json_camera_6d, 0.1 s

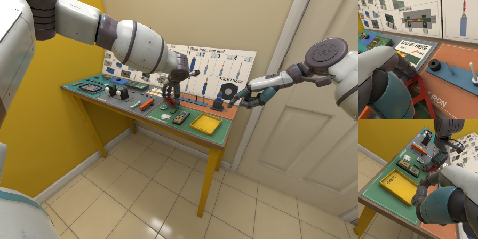R 287 -38 549, -10 77 64, -86 -39 33, 0, tips 44 96 117, 40 136 150, 7 50 80. L -42 -109 792, -1 80 60, 51 52 -68, 106, tips 21 5 154, 30 -122 155, 6 -122 155. Camera 399, 0 -81 -59
{"right": {"position": [0.287, -0.038, 0.549], "rotation": [-0.501, 0.514, -0.696, -0.860, -0.385, 0.334], "gripper": 0.000, "thumb": [0.044, 0.096, 0.117], "index": [0.040, 0.136, 0.150], "middle": [0.007, 0.050, 0.080]}, "left": {"position": [-0.042, -0.109, 0.792], "rotation": [0.862, -0.299, 0.408, 0.506, 0.525, -0.685], "gripper": 0.106, "thumb": [0.021, 0.005, 0.154], "index": [0.030, -0.122, 0.155], "middle": [0.006, -0.122, 0.155]}}

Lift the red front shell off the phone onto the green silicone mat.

{"right": {"position": [0.287, -0.038, 0.549], "rotation": [-0.501, 0.514, -0.696, -0.860, -0.385, 0.334], "gripper": 0.000, "thumb": [0.045, 0.096, 0.118], "index": [0.040, 0.136, 0.150], "middle": [0.007, 0.050, 0.080]}, "left": {"position": [-0.042, -0.108, 0.792], "rotation": [0.863, -0.298, 0.408, 0.505, 0.528, -0.683], "gripper": 0.093, "thumb": [0.021, 0.003, 0.154], "index": [0.030, -0.121, 0.155], "middle": [0.006, -0.121, 0.155]}}
